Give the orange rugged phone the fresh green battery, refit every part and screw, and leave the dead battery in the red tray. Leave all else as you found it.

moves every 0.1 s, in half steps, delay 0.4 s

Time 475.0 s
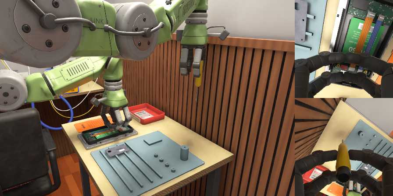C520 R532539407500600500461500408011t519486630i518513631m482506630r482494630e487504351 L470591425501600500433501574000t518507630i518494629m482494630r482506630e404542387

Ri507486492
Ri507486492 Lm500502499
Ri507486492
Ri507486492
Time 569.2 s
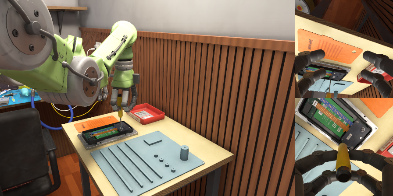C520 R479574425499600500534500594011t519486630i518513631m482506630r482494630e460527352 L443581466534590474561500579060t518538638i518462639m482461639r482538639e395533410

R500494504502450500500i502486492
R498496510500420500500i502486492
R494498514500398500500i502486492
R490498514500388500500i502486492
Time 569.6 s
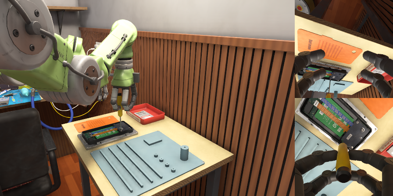C520 R479573426499600499527501596011t519486630i518513631m482506630r482494630e460527353 L443581466534590474561500579060t518538638i518462639m482461639r482538639e395533410

R486496512502384500500i502486492
R484496508502384500500i502486492
R482498502500386500500i502486492
R482498500500386500500i502486492
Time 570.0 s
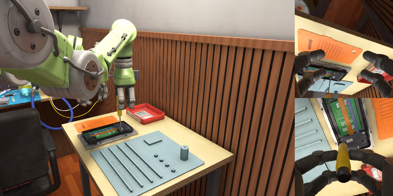C520 R479573428500600499465500594011t519486630i518513631m482506630r482494630e460524354 L443581466534590474561500579060t518538638i518462639m482461639r482538639e395533410

R482498498502384500500i502486492
R482498492502384500500i502486492
R482498488500384500500i502486492
R484498486500386500500i502486492
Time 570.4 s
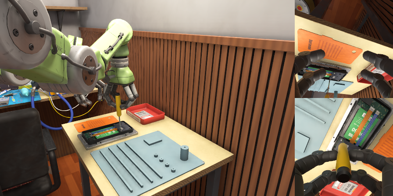C520 R475572430500600499407500536011t519486630i518513631m482506630r482494630e459522356 L443581466534590474561500579060t518538638i518462639m482461639r482538639e395533410

R488498484500384500500i502486492
R490496482500384500500i502486492
R495496480500384500500i502486492
R499498478500384500500i502486492
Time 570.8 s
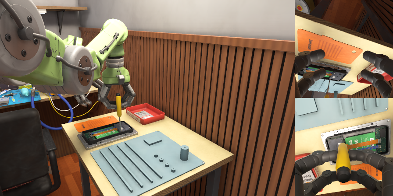C520 R472572429500600500411500454011t519486630i518513631m482506630r482494630e457522354 L443581466534590474561500579060t518538638i518462639m482461639r482538639e395533410

R503498478500384500500i502486492
R507498480500386500500i502486492
R510498482500386500500i502486492
R512500484500384500500i502486492
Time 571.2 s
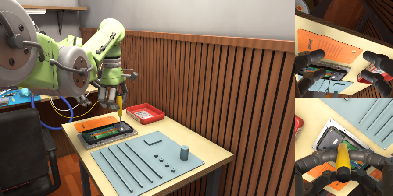C520 R470572425500600500487500401011t519486630i518513631m482506630r482494630e455522350 L443581466534590474561500579060t518538638i518462639m482461639r482538639e395533410

R514498488500386500500i502486492
R514498492500404500500i502486492
R510498494500426500500i501486492
R506498496500458500500i501486492
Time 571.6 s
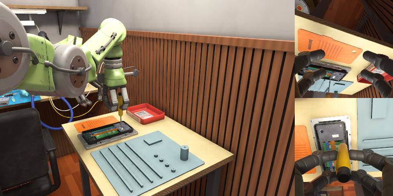C520 R471572422500600500557500418011t519486630i518513631m482506630r482494630e456521348 L443581466534590474561500579060t518538638i518462639m482461639r482538639e395533410

R502498496500484500500i501486492
Ri501486492
Ri501486492
R500496498i501486492
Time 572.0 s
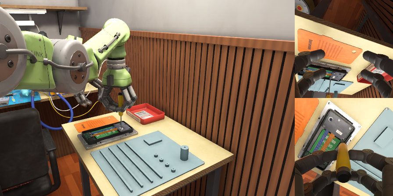C520 R474572421500600500595500468011t519486630i518513631m482506630r482494630e456519346 L443581466534590474561500579060t518538638i518462639m482461639r482538639e395533410

Ri501486492
Ri501486492
Ri501486492
Ri501486492
Ri501486492
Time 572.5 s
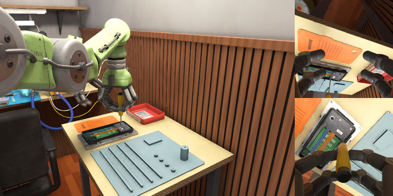C520 R474572421500600500596500471011t519486630i518513631m482506630r482494630e457518346 L443581466534590474561500579060t518538638i518462639m482461639r482538639e395533410

Ri501486492
R500502496i501486492
R500504496502500500500i501486492
R500506498i501486492
R500504498i501486492
R500504496i501486492
R500504496i501486492
Ri501486492
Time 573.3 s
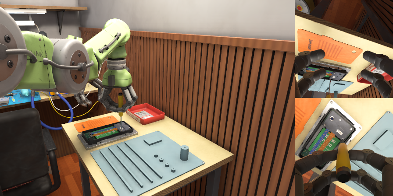C520 R474573421500600500596500471011t519486630i518513631m482506630r482494630e457519346 L443581466534590474561500579060t518538638i518462639m482461639r482538639e395533410

Ri501486492
Ri501486492
Ri501486492
R498500498500502500500i501486492
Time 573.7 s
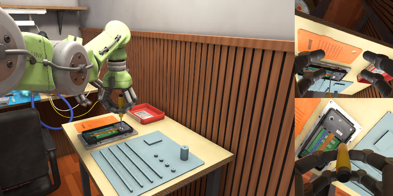C520 R474574421500600500596500471011t519486630i518513631m482506630r482494630e457519346 L443581466534590474561500579060t518538638i518462639m482461639r482538639e395533410

R494500498500524500500i501486492
R488500500500552500500i501486492
R484500504500582500500i501486492
R484500508500604500500i501486492
R486500512500614500500i501486492
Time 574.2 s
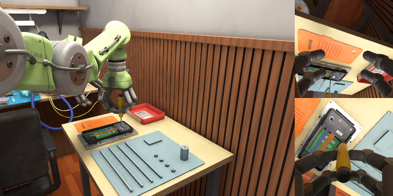C520 R474574421500600500594500465011t519486630i518513631m482506630r482494630e456520346 L443581466534590474561500579060t518538638i518462639m482461639r482538639e395533410

R488500514500616500500i501486492
R492500514500618500500i501486492
R496500516500618500500i501486492
R502500516500618500500i501486492
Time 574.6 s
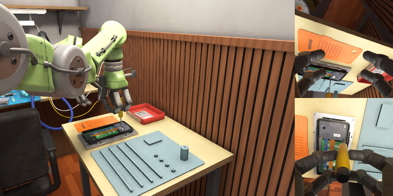C520 R471574423500600500557500418011t519486630i518513631m482506630r482494630e456521347 L443581466534590474561500579060t518538638i518462639m482461639r482538639e395533410

R506500516502618500500i501486492
R510500514502618500500i501486492
R512500512500616500500i501486492
R514500508500616500500i501486492
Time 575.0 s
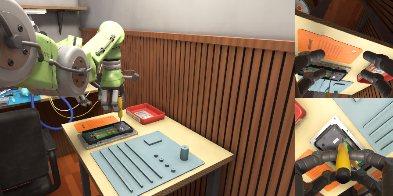C520 R470574427501600499475500403011t519486630i518513631m482506630r482494630e455522351 L443581466534590474561500579060t518538638i518462639m482461639r482538639e396533410

R518500504502618500500i501486492
R520500501502618500500i501486492
R520500497502618500500i501486492
R518500492500618500500i501486492
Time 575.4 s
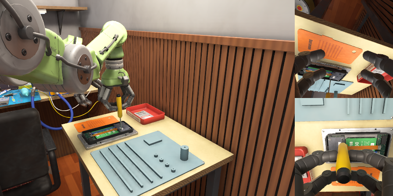C520 R472574430500600499410500456011t519486630i518513631m482506630r482494630e456522355 L443581466534590474561500579060t518538638i518462639m482461639r482538639e395533410

R518500488500618500500i501486492
R516500484502618500500i501486492
R512500482502618500500i501486492
R509500480500618500500i501486492
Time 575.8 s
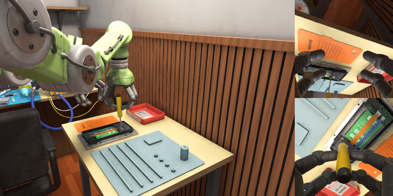C520 R476574431500600500408500540011t519486630i518513631m482506630r482494630e458522356 L443581466534590474561500579060t518538638i518462639m482461639r482538639e395533410

R505500478500614500500i501486492
R503500480500598500500i501486492
R500500484500574500500i501486492
R500496492500534500500i501486492
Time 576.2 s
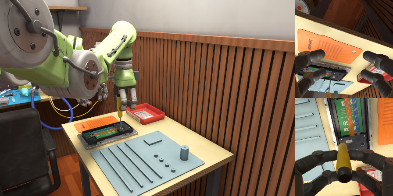C520 R479574428500600500471500596011t519486630i518513631m482506630r482494630e460524355 L443581466534590474561500579060t518538638i518462639m482461639r482538639e395533410

R500494498500498500500
R500492500500488500500
R498490498500492500500
R498494500502476500500
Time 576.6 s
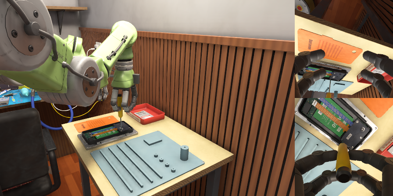C520 R480574425500600500534500594011t519486630i518513631m482506630r482494630e460527352 L443581466534590474561500579060t518538638i518462639m482461639r482538639e395533410

R500496504502450500500
R498498510500420500500
R494496514500398500500
R490498514500388500500
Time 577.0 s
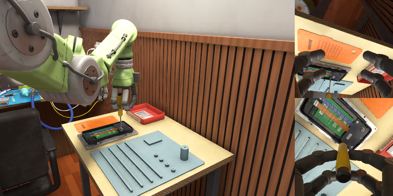C520 R479573426500600500523500597011t519486630i518513631m482506630r482494630e460526352 L443581466534590474561500579060t518538638i518462639m482461639r482538639e395533410

R486498512500384500500
R484496510502384500500
R482496506502384500500
R482498500500386500500
